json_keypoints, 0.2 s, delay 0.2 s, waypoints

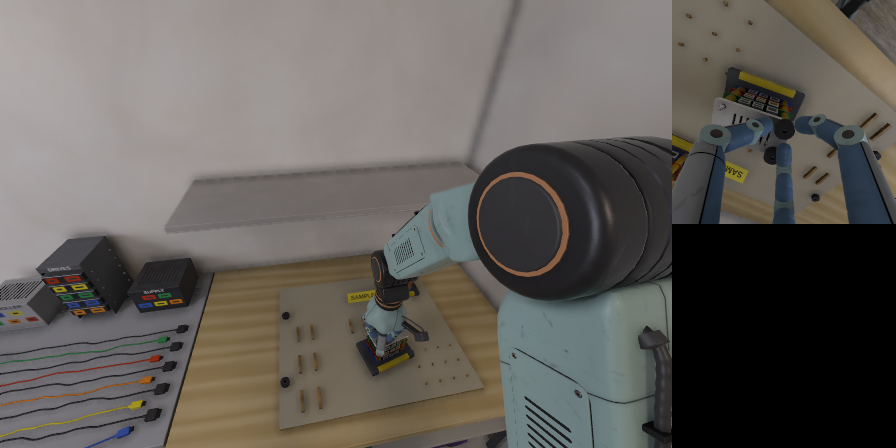R 411 20 124, 0 0 -100, -8 100 0, 28, tips 0 -22 146, 19 11 146, -19 11 147. Base. Camera 56 195 734, 81 -14 -56, -17 -99 0
{"arm": {"points": [410.5, 20.3, 244.0, 413.1, -4.1, 124.1, 409.1, 44.1, 123.9], "thumb": [0.0, -22.0, 146.3], "index": [19.1, 11.0, 146.4], "middle": [-19.5, 11.3, 146.7]}, "base": [0.0, 0.0, 0.000]}

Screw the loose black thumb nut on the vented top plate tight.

{"arm": {"points": [410.7, 19.7, 240.2, 431.7, 8.3, 120.2, 390.6, 31.8, 120.1], "thumb": [0.0, -22.1, 146.2], "index": [18.5, 11.3, 146.1], "middle": [-19.0, 11.6, 146.7]}, "base": [0.4, -0.3, 0.000]}
